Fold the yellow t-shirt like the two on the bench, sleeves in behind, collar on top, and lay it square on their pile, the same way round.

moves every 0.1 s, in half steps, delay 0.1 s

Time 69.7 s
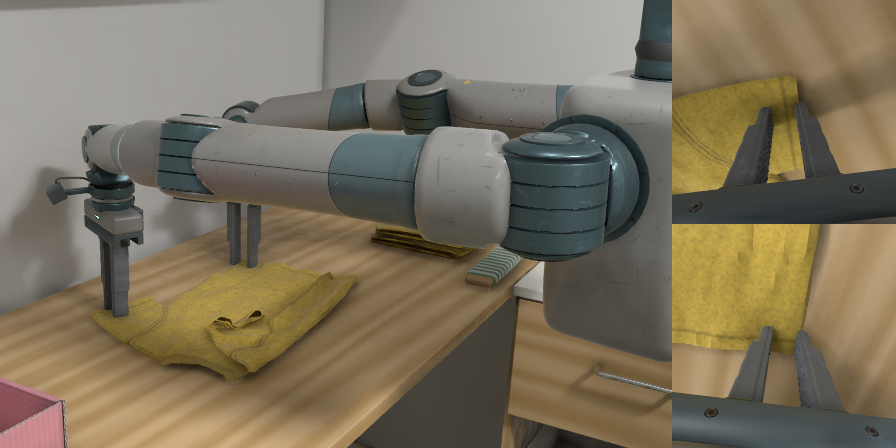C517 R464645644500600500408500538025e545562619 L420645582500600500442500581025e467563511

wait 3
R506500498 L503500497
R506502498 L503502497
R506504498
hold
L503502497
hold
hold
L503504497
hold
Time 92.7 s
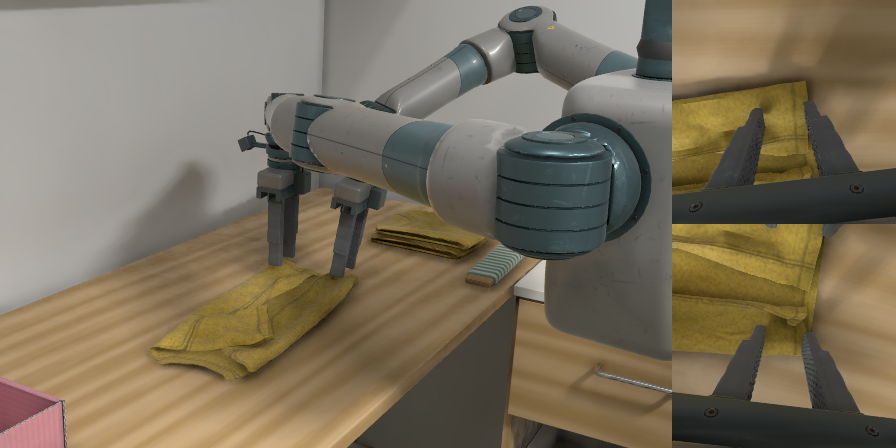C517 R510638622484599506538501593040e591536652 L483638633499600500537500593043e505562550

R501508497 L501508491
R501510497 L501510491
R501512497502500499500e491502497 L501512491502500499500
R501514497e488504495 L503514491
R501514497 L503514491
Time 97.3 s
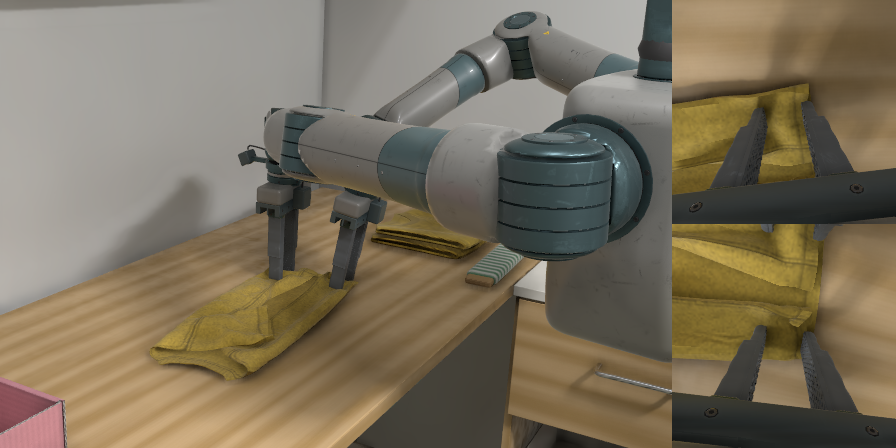C517 R510644622483598507538500592032e588539652 L483645631499600501538499592030e501566547

R498504492500500500496 L498506488
R497504490 L498504486500500500497
R499504490500500500495 L498504486500500500490
R496504489 L498504486500500500495
R497504490500500500493 L496504489
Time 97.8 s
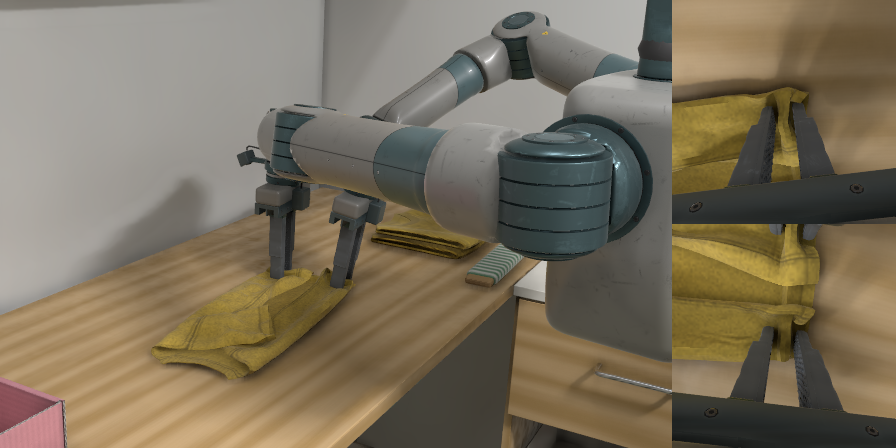C517 R510644620484598507538500592023e587539651 L483645630499600502539499592020e497565545

R497504490 L496504487498500501497
R497504490500500500497 L496504487498500501490
R496504489500500500495 L496504487498500501490
R496504489500500500494 L496504487500500500497
R496504489 L496506487
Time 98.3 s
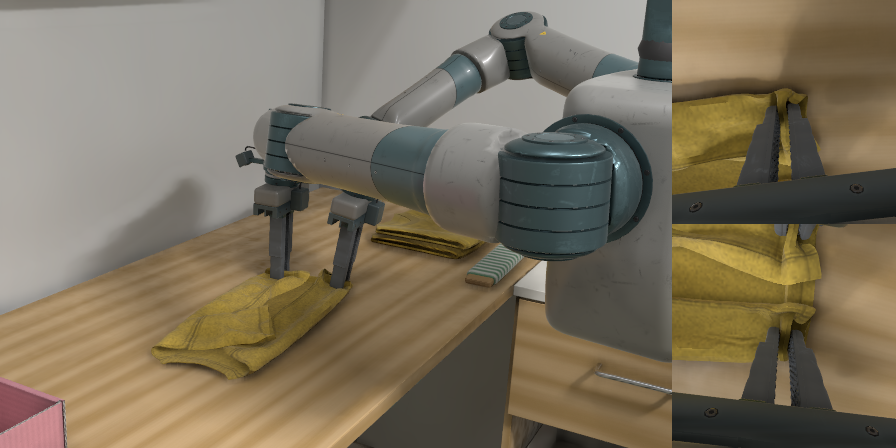C517 R509644619484598507538500592008e586539651 L482645629499600501539500592008e496565544

R498504488 L496506487500500500492
L496504489
R500506494
hold
hold
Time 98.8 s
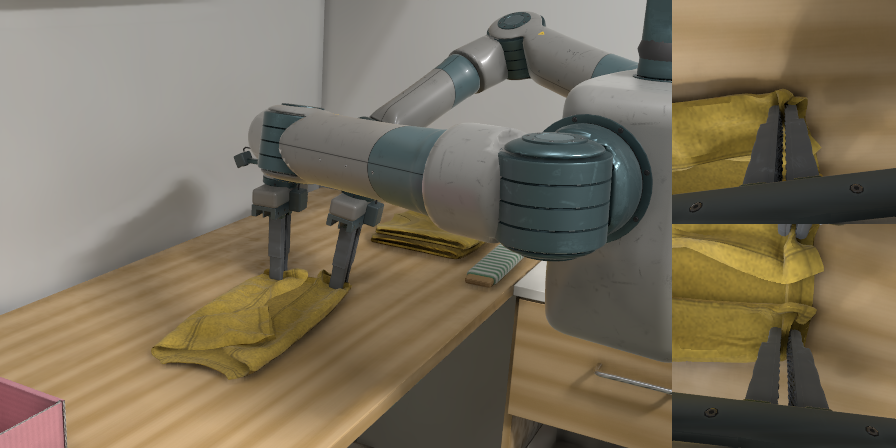C517 R509644618483598507538500592008e586539650 L482645627499600501539499592005e494565543

R501504496
hold
L498506494
hold
hold
R499506496 L498504494
hold
R501504496
hold
L500506494
hold
L498504494
hold
hold
R499506498
hold
R501504496
L498506494
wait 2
R499506498
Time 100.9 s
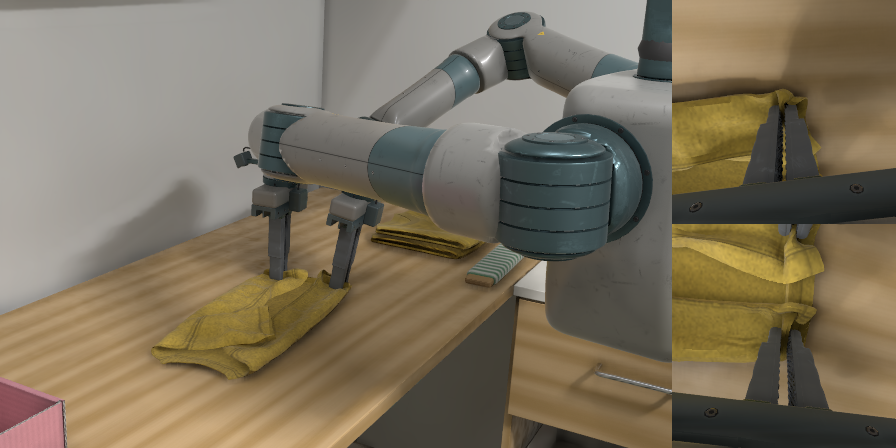C517 R509644618484598507538500592008e586539650 L482645627499600501539499592005e494565543

L498504494
R499504498
hold
hold
L498506494
hold
L500504494
hold
hold
L498506494
hold
hold
L498504494
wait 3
L498506494
hold
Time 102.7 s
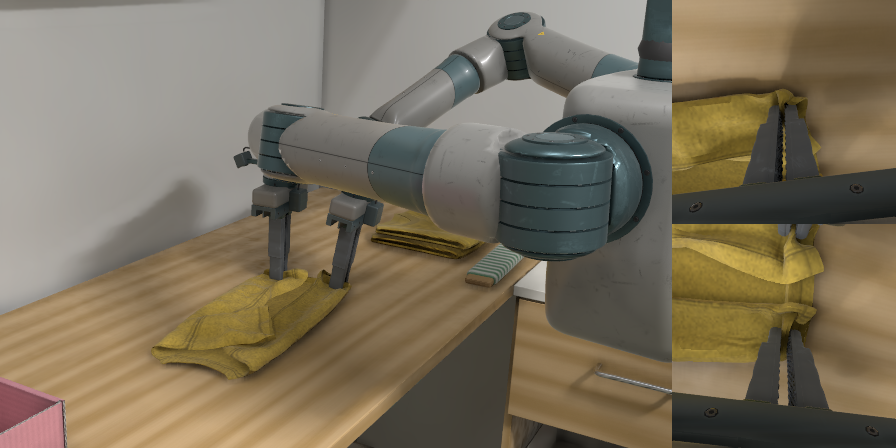C517 R509644618484598507538500592008e586539650 L482645627499600501539499592005e494565543

hold
L498504494
hold
hold
L498506494
hold
hold
L498504494
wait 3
R501500496 L498500494
R501494496 L498494494
R498488494 L498488492
R498480494 L498480492499498503500
R498472492500498500500 L497472490
R499468490 L499468490
R498464486 L498464486
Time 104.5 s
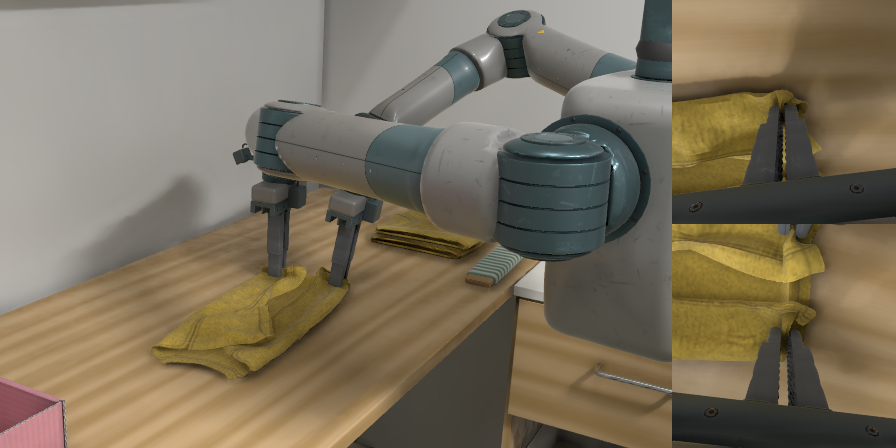C517 R508641617484598507538500593008e586537650 L481642627498600500538500593005e493562542

R495460483 L494460481
R490452476 L492454473
R488448468e485470486 L488448468
R488444460e479462479 L488444462
R486440454e474464477 L484442457
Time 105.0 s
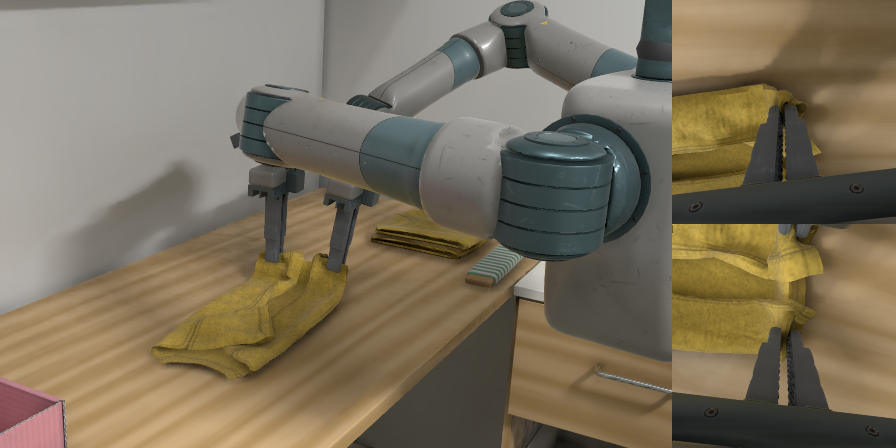C517 R507632613484598507537500593008e585531648 L479633623498600501538500593005e486556536

R484440448e471466473 L483440451
R481442447 L482442449
R481448445 L481446447
R481452445 L481452447
R481456445 L482456449
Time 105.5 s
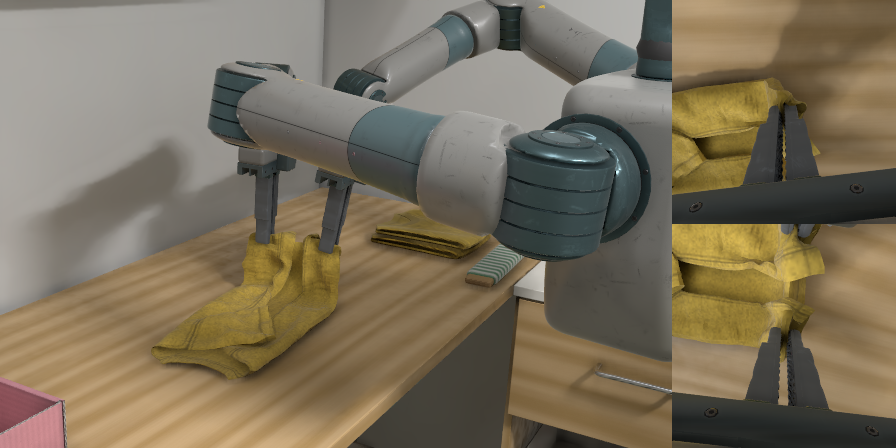C517 R503621603484598507537500593008e579524643 L476622613497600501538500593005e478548526

R481460447 L482460449
R481464447 L481464447
R481466447 L481466447
R483468445e465480467 L481470447
R481470447e467480466 L482472449
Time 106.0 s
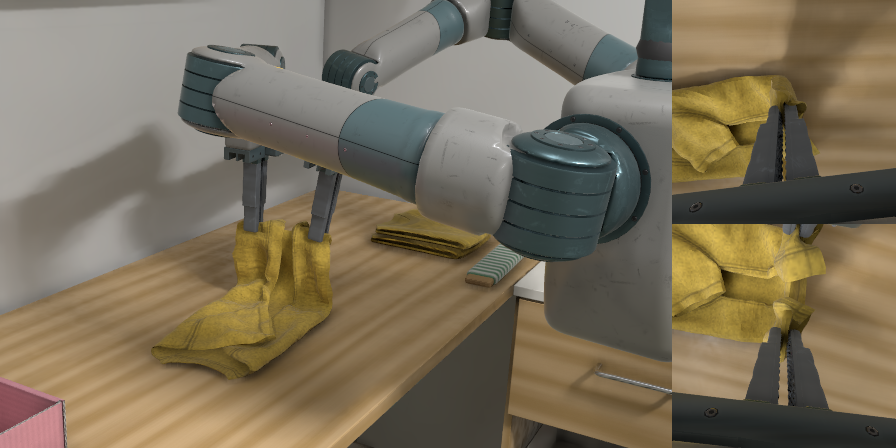C517 R499613593484598507537500593008e573519637 L472614603498600501538500593005e471543516

R482474449 L483474451
R483478451 L483476453
R484480455 L484480457
R487482458 L487482458
R488484462 L488486462
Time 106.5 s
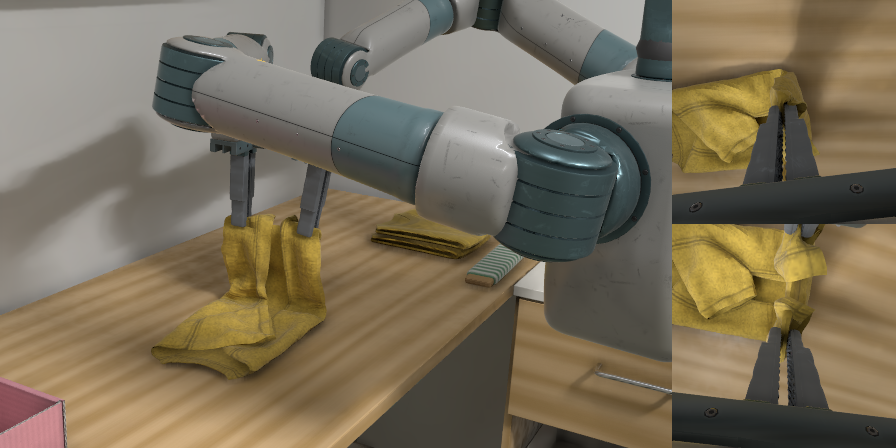C517 R495609583484598507537500593008e567516630 L468610594498600501538500593005e466540507

R489488466 L489488466
R492492475 L493492477
hold
hold
hold
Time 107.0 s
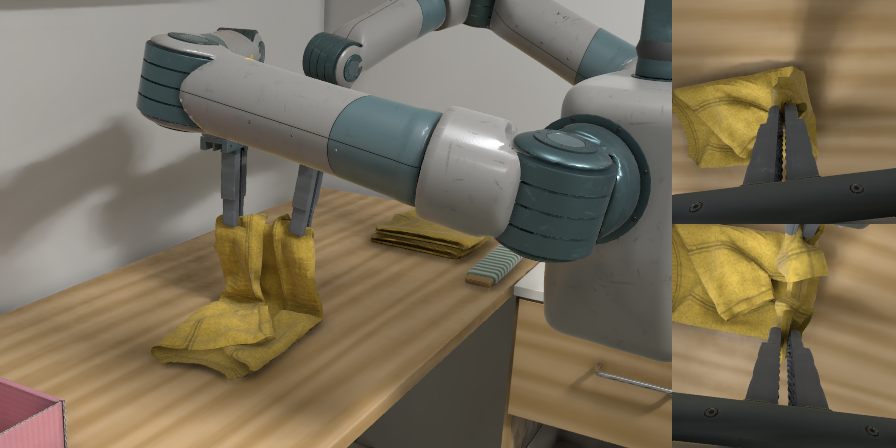C517 R493607577484598507537500593008e564515627 L466608588498600501538500593005e464539503

hold
R504498499
hold
L501498502
R502498499
hold
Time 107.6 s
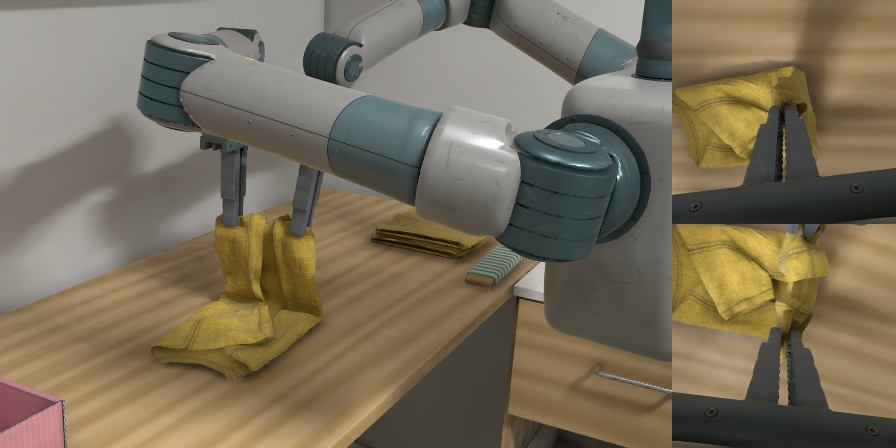C517 R493607577484598507537500593008e564515628 L466608589498600500538500593005e464539503

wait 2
R500500492 L500500492
R497502484 L497502484
R492504475 L494504475
R491506471 L493506471
R490508468500502500500e474504477 L490508468
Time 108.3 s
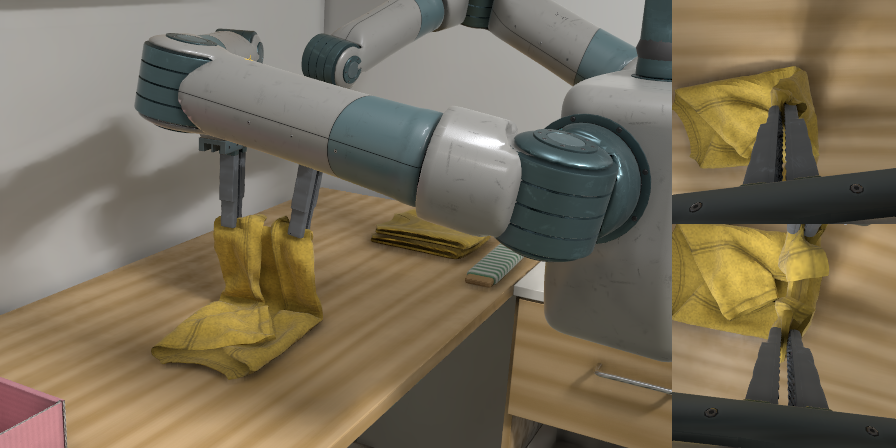C517 R492608575484598507537500593008e562516626 L465609586498600501538500593005e463540500

R489512466e471508475 L489510466
R489514464e471508473 L489512464
R488516462e469512474 L490514461
R488518460e468514472 L488516460
R487520458e468516472 L489520459499500498500
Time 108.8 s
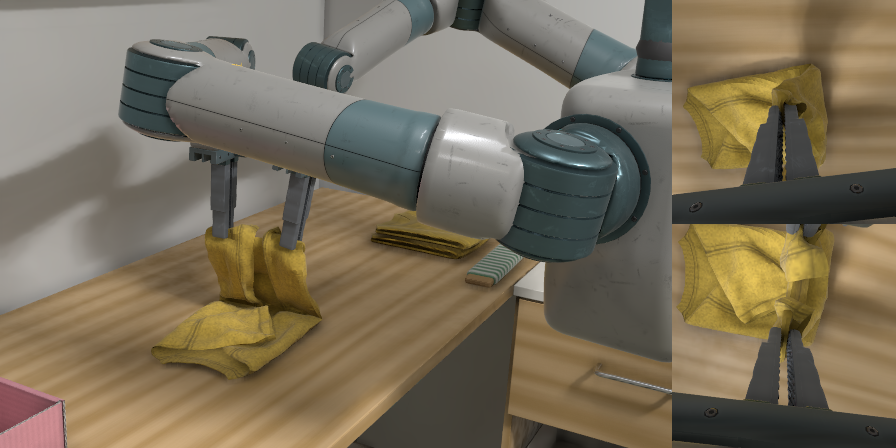C517 R489610568484598507538500592008e556516620 L462611579498600501538500593005e460541493

R487522458e468518470 L488522460
R487524458e468518470 L489524459
R488526460 L488524460
R488526460 L489526459
R488528462498500501500 L488528462
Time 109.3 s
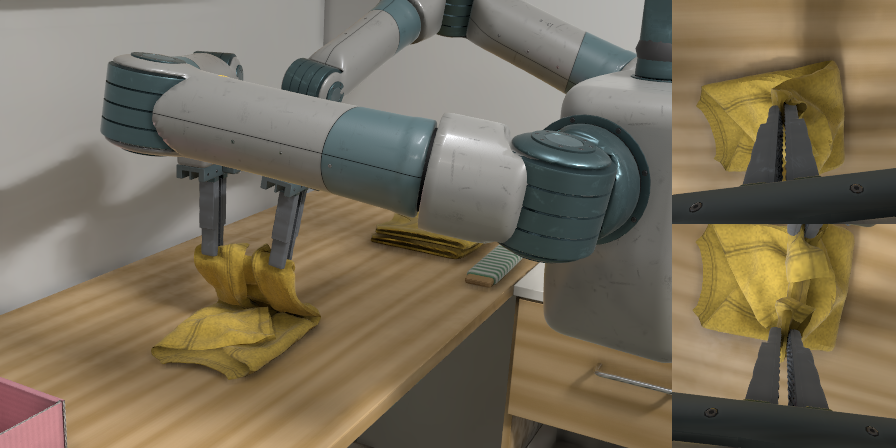C517 R486616560484599507538500592008e549519613 L459616571499600501538500593005e457544485

R488530462 L489530464
R487534464 L489532466
R489536466 L490534468
R490536468 L490534468
R490536469 L490534469e494516475
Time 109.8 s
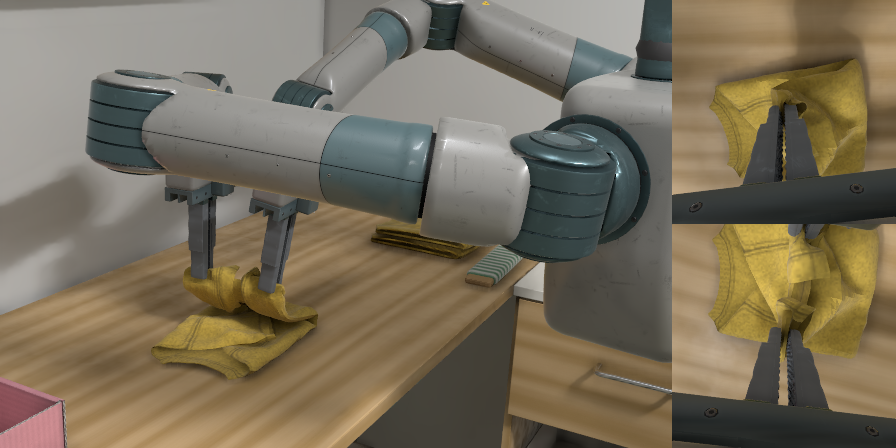C517 R483623552484599506538500592008e544525608 L457623564499600500538500593005e455548478

R491534471 L494534473
R494534475 L495534476
R495532478 L495530478
R494530481e483518478 L494528481
R495526483e483518478 L495526483
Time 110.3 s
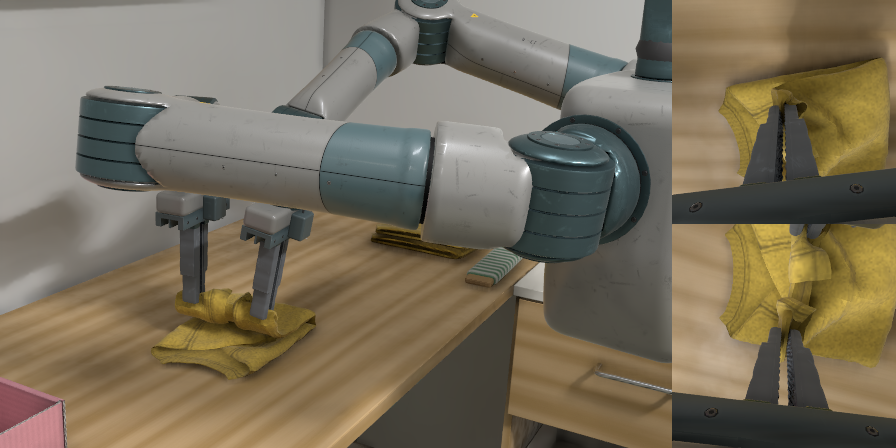C517 R481630547484599506538500592008e539530603 L455631558499600500538500593005e454551473

R497522484 L498522486
R499516490 L499514490
hold
hold
hold
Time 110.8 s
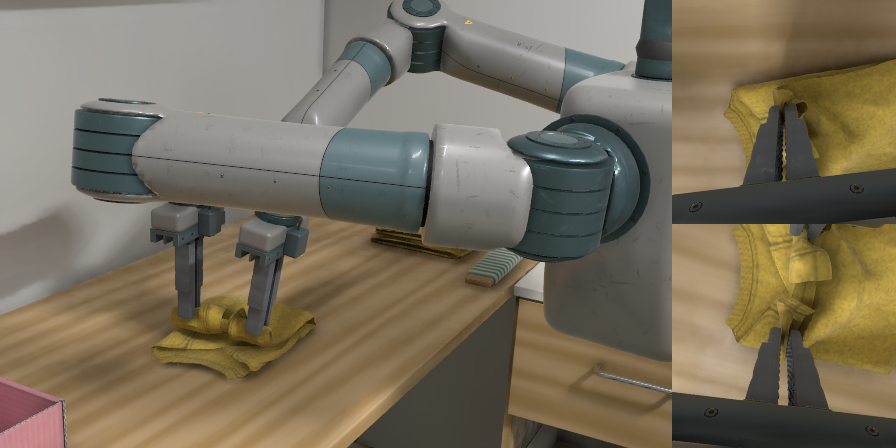C517 R480634544484599506538500592008e538532601 L454634556499600500538500593005e454553472

hold
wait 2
R505496503
hold
hold
R503498501
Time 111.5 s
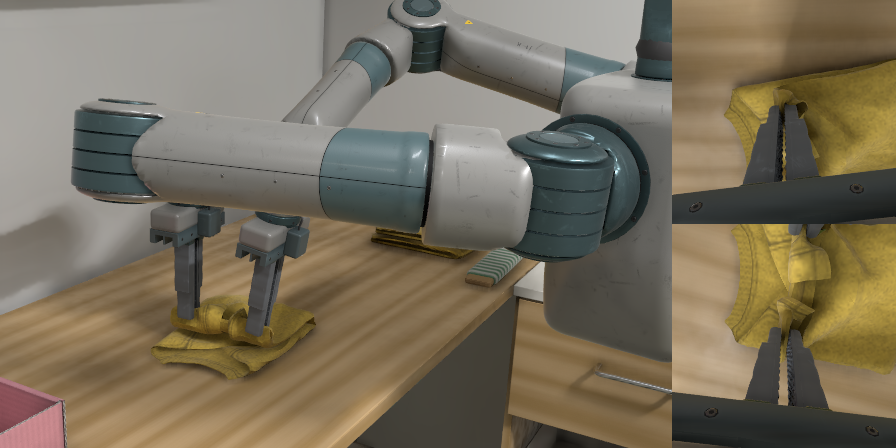C517 R480634544484599506538501592008e538531601 L454634556499600500538500593005e454553472

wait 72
R501502497 L501502497
R501506496 L501506496
R500512494502500499500 L500512494
R500514492 L500514492501500502500
R500516492 L500514492
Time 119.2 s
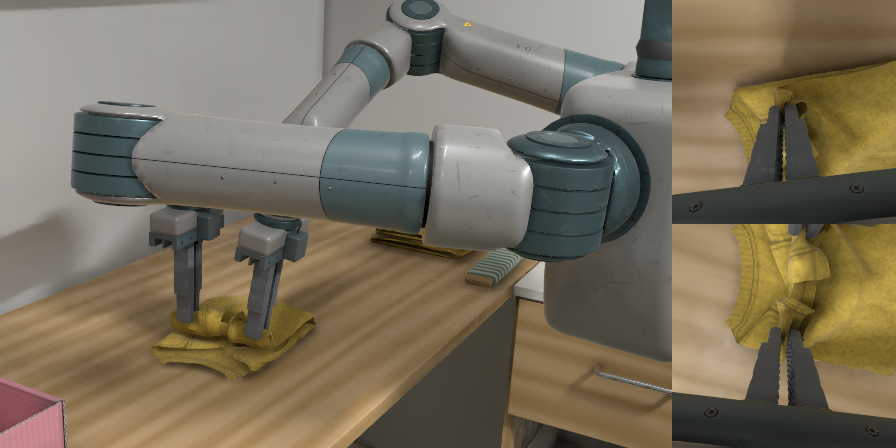C517 R480636543484599507538500592008e537533600 L453636555499600500538500593005e454554471

R500516492 L500514492
R500514492 L500512492
R500512492500500500514 L500510492500500500518
R499506490 L500506492
R499502490 L499502490
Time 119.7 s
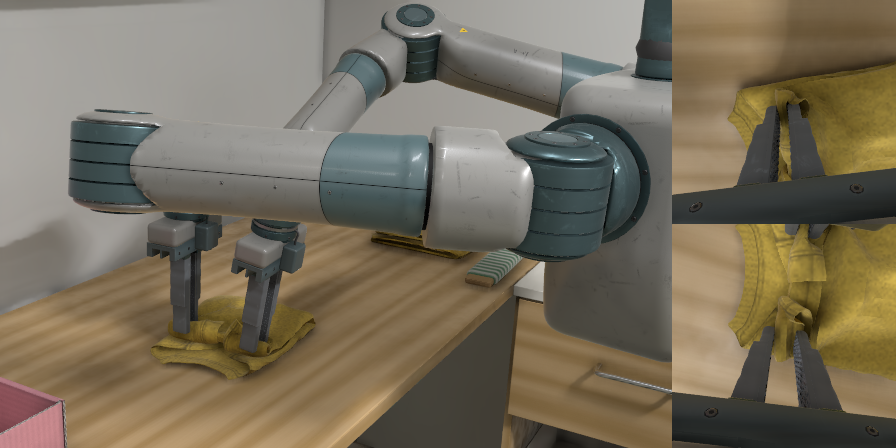C517 R479639542485599507538499592022e535535598 L453639553498600501538500593023e453555469

R499500490 L499500490
R499498490 L496498489
R498498488 L496498489
R495498485 L495498485
R495496483 L497496482
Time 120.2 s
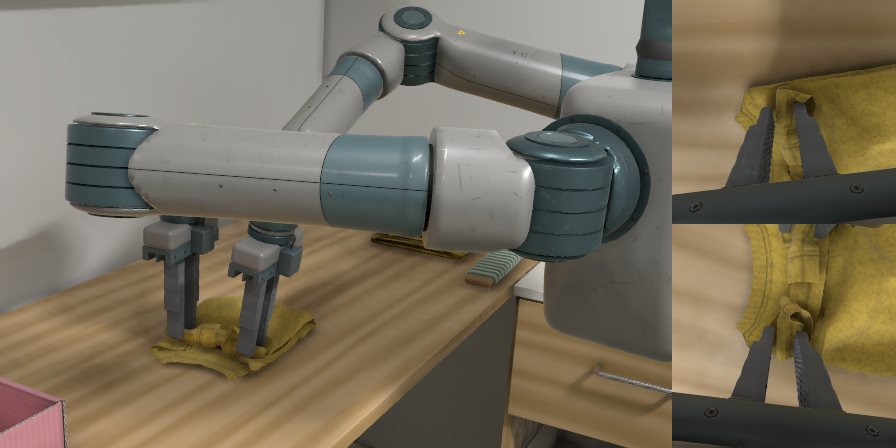C517 R478639539485599507538499592022e534536596 L451639551498600501538500593023e453556467

R493496479 L495496478
R493492479 L493492479
R493490477 L493490477
R493484479 L493484479
R493478479501500502508 L493478479500500500507
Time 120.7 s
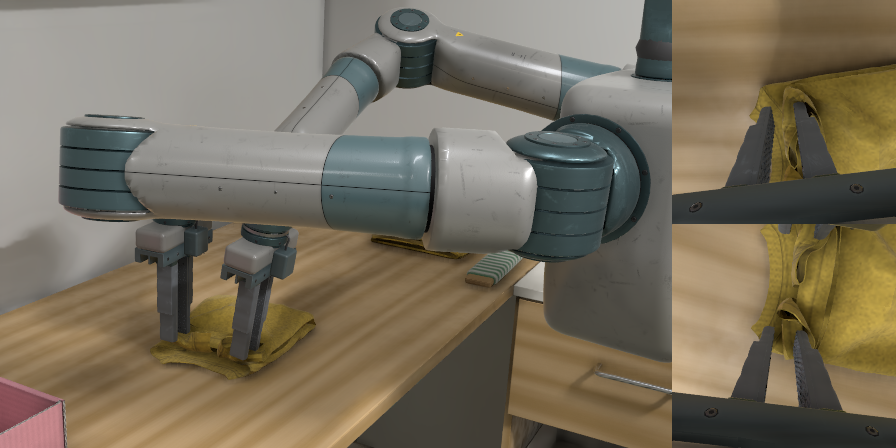C517 R476638535485599507538499592022e533536592 L450638546498600501538500593023e453555462

R494468481e497486482 L495468483
R498458486500500500509e500478487 L496458487500500500512
R501450496e505474496 L501450496
R506448505e511472507 L506446505
R509452516 L509452516
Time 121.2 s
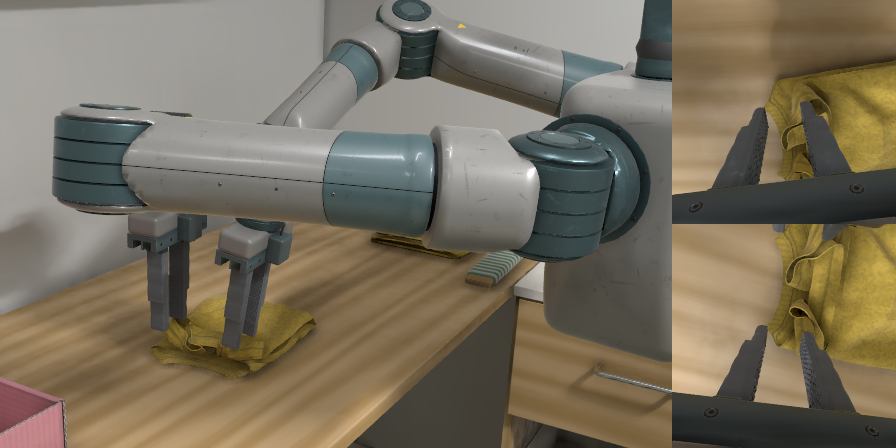C517 R475630532485599507538499592036e533531590 L449630544498600501538500593036e453551459

R512462524 L512460524
R510474520 L510474520
hold
hold
hold
